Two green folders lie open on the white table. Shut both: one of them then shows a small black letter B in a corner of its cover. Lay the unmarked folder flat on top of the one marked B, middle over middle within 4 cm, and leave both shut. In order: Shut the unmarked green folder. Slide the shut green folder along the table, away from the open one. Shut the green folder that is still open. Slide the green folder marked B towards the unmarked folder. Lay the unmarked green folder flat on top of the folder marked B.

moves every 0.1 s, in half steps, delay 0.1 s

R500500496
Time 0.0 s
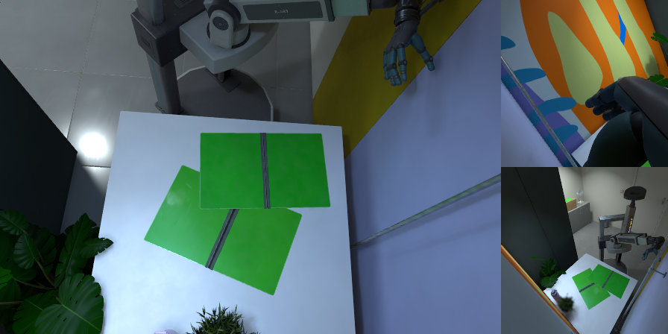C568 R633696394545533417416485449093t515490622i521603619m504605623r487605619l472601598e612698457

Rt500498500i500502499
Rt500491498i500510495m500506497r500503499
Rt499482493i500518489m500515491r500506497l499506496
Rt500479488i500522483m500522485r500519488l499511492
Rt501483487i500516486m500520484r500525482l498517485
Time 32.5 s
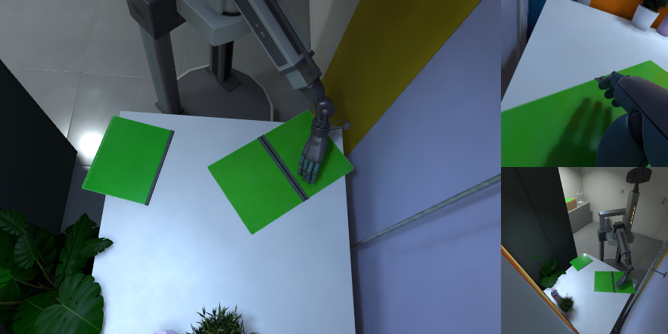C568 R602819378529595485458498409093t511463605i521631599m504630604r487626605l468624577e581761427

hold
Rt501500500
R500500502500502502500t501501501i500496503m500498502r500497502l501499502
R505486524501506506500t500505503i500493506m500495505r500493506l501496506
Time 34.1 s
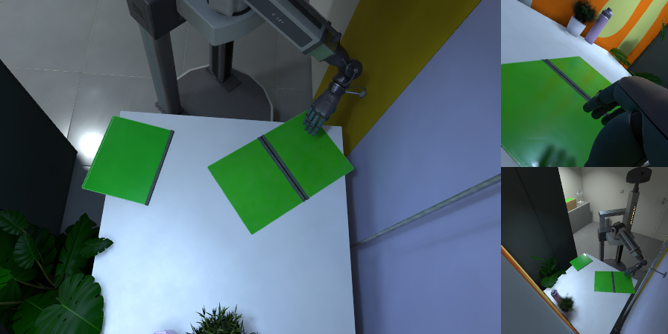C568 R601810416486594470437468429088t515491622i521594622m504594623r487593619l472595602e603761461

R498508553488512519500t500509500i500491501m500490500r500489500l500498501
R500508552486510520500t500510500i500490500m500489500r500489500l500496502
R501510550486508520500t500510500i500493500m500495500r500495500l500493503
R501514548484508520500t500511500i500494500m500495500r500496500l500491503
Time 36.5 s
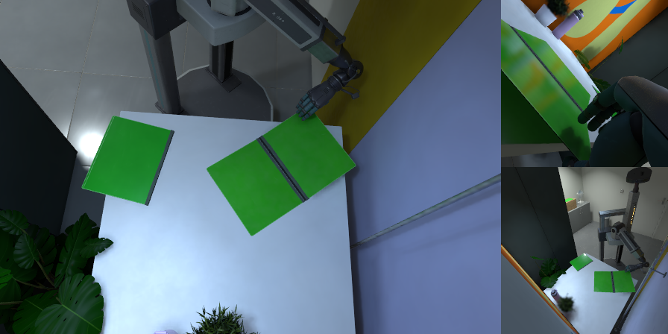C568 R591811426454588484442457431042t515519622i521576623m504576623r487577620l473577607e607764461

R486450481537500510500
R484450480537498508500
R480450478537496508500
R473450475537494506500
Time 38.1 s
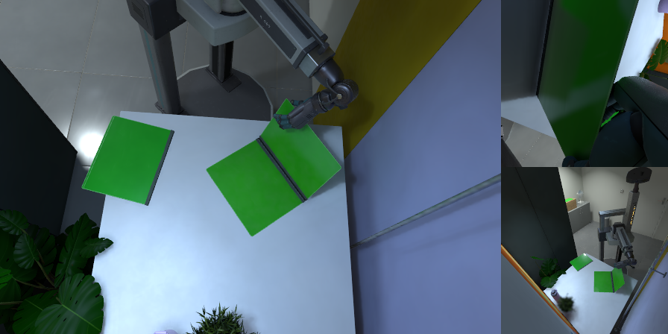C568 R562777405448561560458543420042t515519622i521576623m504576623r487577620l473577607e580728416

R420498446497522492500
R431504455491530489500
R442508462489534489500
R450512467489534489500
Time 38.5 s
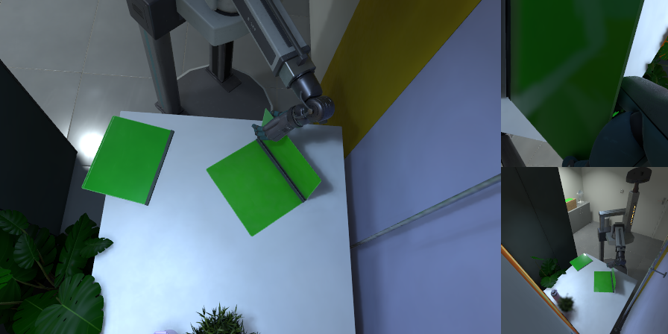C568 R544776393464564568450548428042t515519622i521576623m504576623r487577620l473577607e559725401

R455516471489534487500
R457518472487534487500
R457520472485534488500
R453524473485532488500
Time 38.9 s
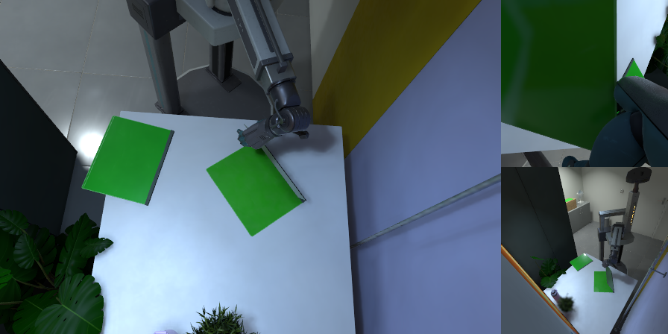C568 R536779388485571569439548437042t515519622i521576623m504576623r487577620l473577607e549725396

R451530471483530488500
R446544470482528484500
R442558466482526480500
R442566468481524476500
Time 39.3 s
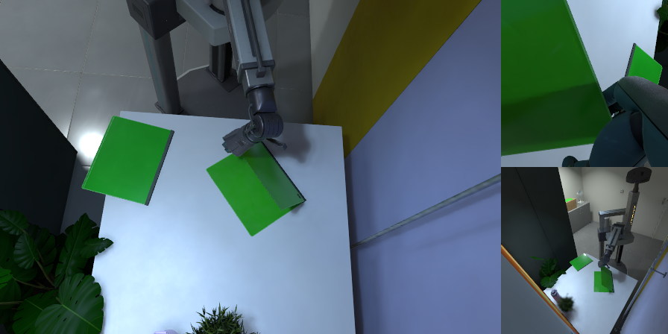C568 R526787382508579561430548447042t515519622i521576623m504576623r487577620l473577607e533728393

R449570471485522473500
R457570476489520471500
R466572480491518471500
R472570487493518471500
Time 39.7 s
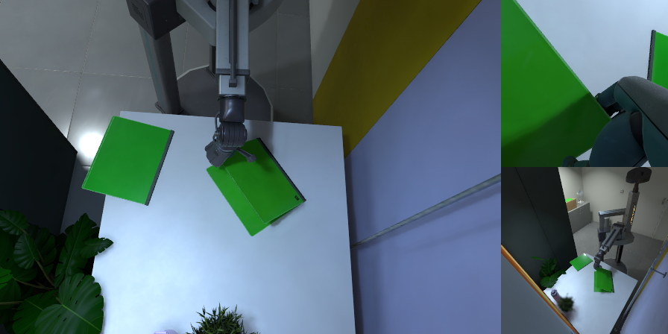C568 R515801376534580549433557453042t515519622i521576623m504576623r487577620l473577607e515738391

R479564490495518472500
R479548488496514480500
R470522479
R461502472
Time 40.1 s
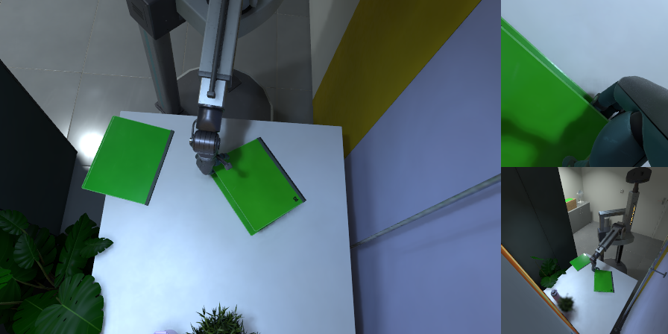C568 R510815372555573540440569459042t515519622i521576623m504576623r487577620l473577607e499750389

R456494468
R463480472500500500500
R470458479
R480456486
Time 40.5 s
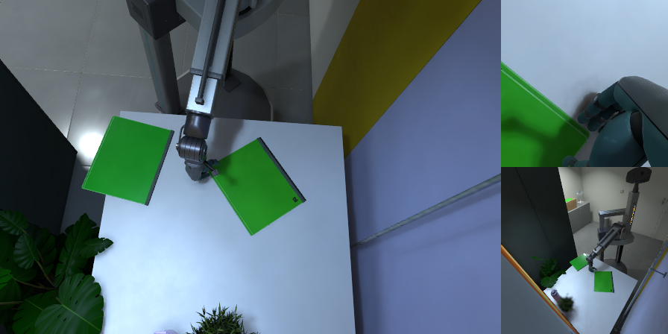C568 R502813367555573540440569459042t515519622i521576623m504576623r487577620l473577607e493749384

hold
hold
R502500498
hold
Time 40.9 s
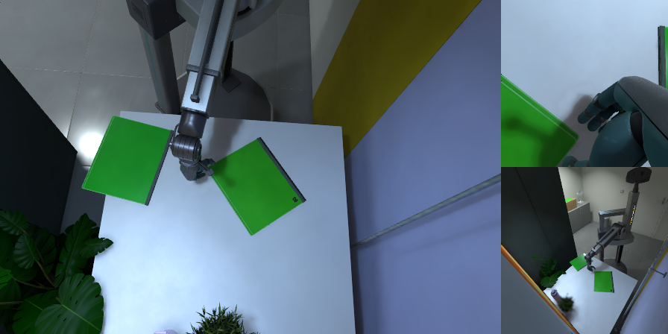C568 R499808365555573540440568459042t515519622i521576623m504576623r487577620l473577607e491744383

hold
R517498490497506512500t500498500i500502500m500502500r500502500l500501500
R532496478495514525500t500494500i500505500m500506500r500505500l500504500
R542496475491516531500t500491500i500508500m500509500r500508500l500507499
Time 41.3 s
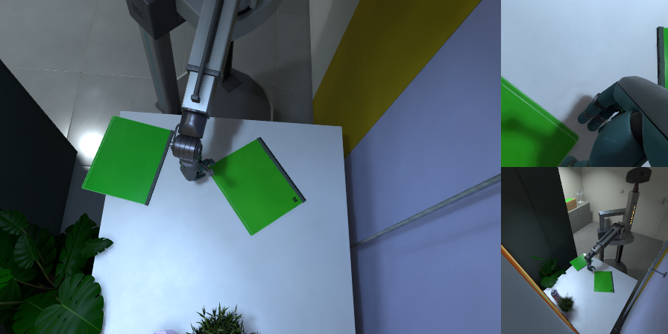C568 R500807364554575539437566459043t515519622i521577623m504577623r487577620l473577607e493744383

R544498477489518529500t500489500i500510500m500510500r500510500l500510497
R544500479487518528500t500489500i500510499m500510500r500511500l500509497
R546504481485516526500t499489500i500511498m500511500r500511500l500508497
R548506483483514526500t500489500i500510498m500511500r500511500l499509496
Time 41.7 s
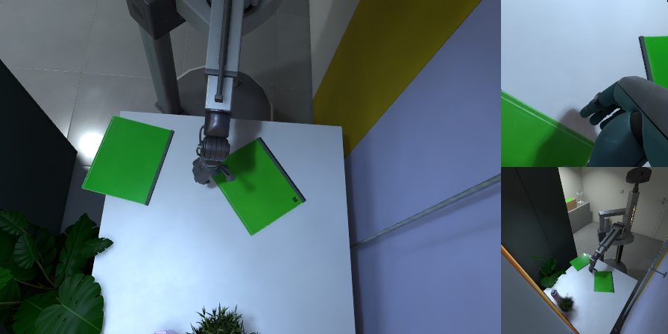C568 R508807359540587527420548464066t515507622i521588623m504588623r487589620l473587605e509743383

R551506487478514524500t500489500i500510497m500511500r500510500l499511495
R555506490476514523500t500489499i500510497m500511499r500511499l499510495
R557510492474512521500t500489498i500510496m500511498r500510497l500509495
R562514495472510519500t499489496i500509495m500511496r500510496l500509494
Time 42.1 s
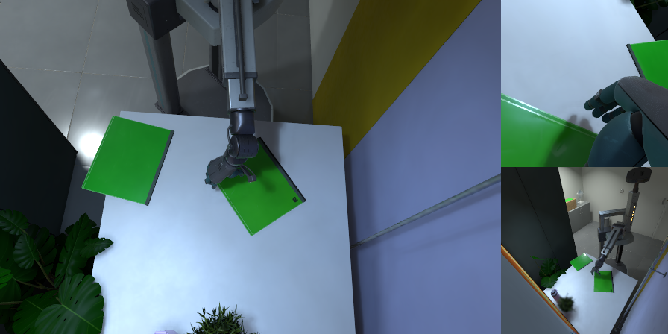C568 R518809355526596509409527468093t515493622i521601620m504602623r487603620l472600599e527745387

R564516501469506515500t503489495i500511494m500511494r500511494l500509493
R569520509469504513500t502488495i500511492m500509494r500511493l500508493
R570522515469502511500t499490495i500510493m500508494r500512491l499509492
R569528521471500507500t498489491i500510492m500508493r500511491l498508492
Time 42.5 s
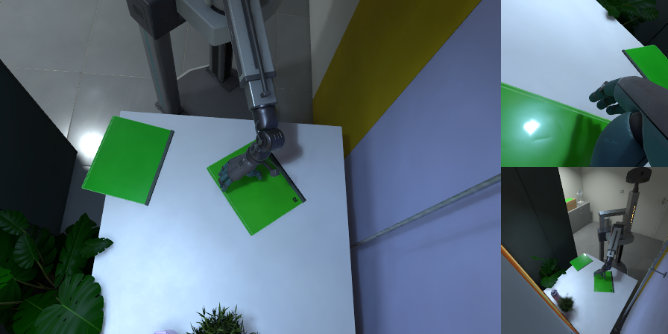C568 R533813355512598484405506469093t517477616i521616612m504617616r487618612l472612590e547754398

R559530524474498505500t499489490i500511490m500512489r500511490l498508492
R536520516484498502500t500492492i500510491m501511491r500508492l498506493
Rm501508494l498504494
R502500500m500503497l499504495
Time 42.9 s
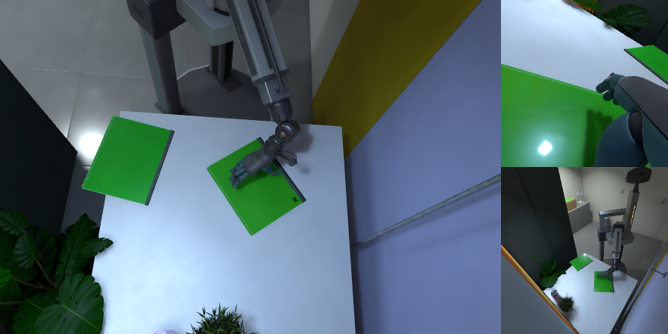C568 R543817359508595470405498468093t515465607i521628602m504629606r487630601l469621581e554760406

Rt500499499
R502504498
R500524498
R500544498
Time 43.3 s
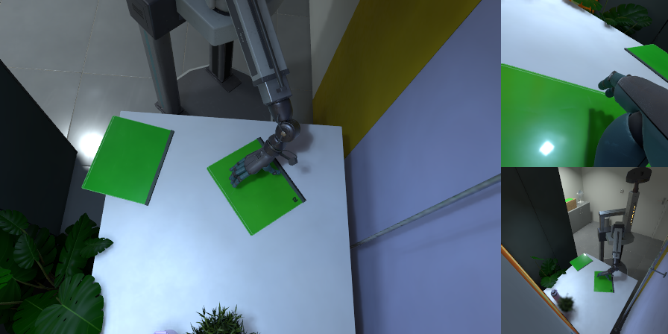C568 R543818359509595470405499467093t515463605i521630599m504632603r487632599l468624576e554761406

R500546498
R500534498500502500500
R495518490500506500500
R488512481500510500500
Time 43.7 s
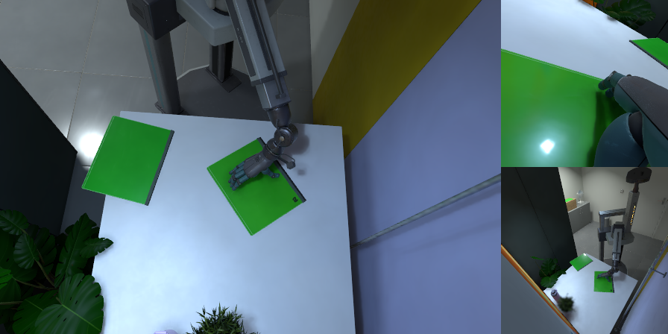C568 R543825359509595469405499468093t516463605i521630599m504632603r488633598l468624576e554766405

R476512466500516502500
R465512455500522502500r499499502
R456512450500528502500r498499502
R450512447498532502500m499499501r498498503
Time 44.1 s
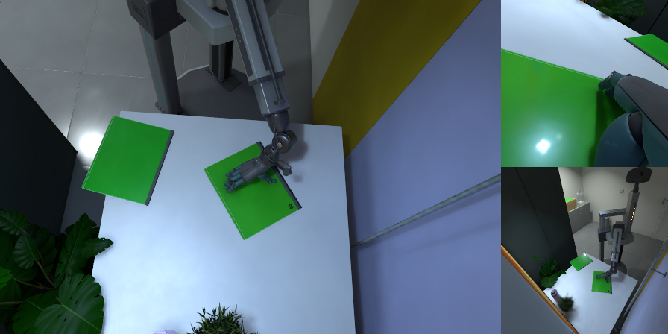C568 R537825352506595469402500479093t515463604i521630599m505633602r489634598l468624576e552767395

R446512449498532502500
R443512452498532502500r497497503
R441512454498532502500m498499502
R439512456498532502500t500501501r497496503
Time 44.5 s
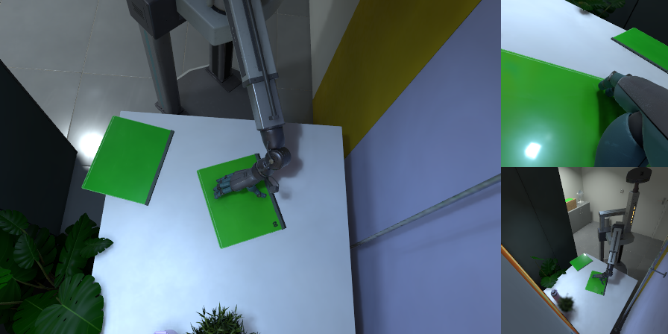C568 R526825343499595469400499501093t515463604i521630599m505633602r489634598l468624576e547768381

R435512461500534502500r496496503
R434512465500534502500r496496503
R432512469498532502500m498498501
R431512473498532502500
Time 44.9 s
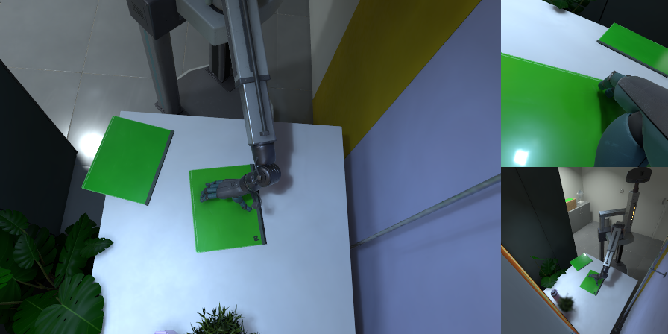C568 R515825336493595470402499520093t515463605i521630599m504633603r488633599l468624576e541768371

R429512475500532500500
R429512479500532500500r497497503
R436514485498528502500m499499501
R445514490498524502500r497497503
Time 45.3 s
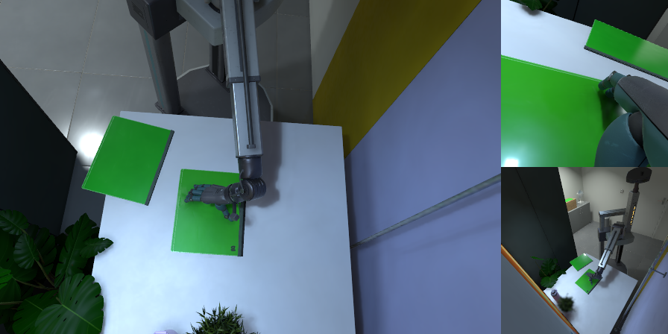C568 R500825332486595472409499541093t515463605i521630599m503632603r488632599l468624576e531769360

R457512493500520500500t501501501
R469512495500514500500m500499500
R481500496
R490486497498504502500
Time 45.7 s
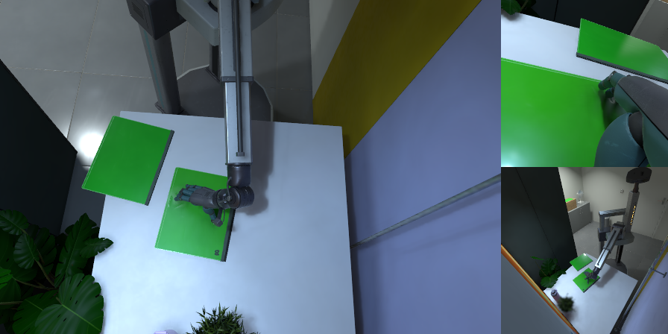C568 R491825330483595474415499552093t515463605i521630599m503632603r488632600l468624576e524769355

R498472498m500501500
R500462500r500501500
R502472500r502502498
Rt500499500r503502498
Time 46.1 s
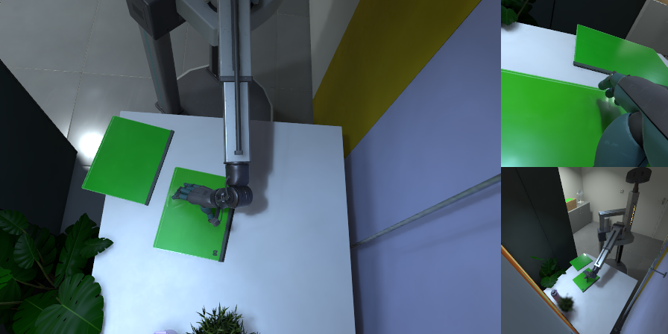C568 R490820330482595474415498553093t515463605i521630599m503632603r485630602l468624576e523764355

R502498498
Rr501501499
hold
hold
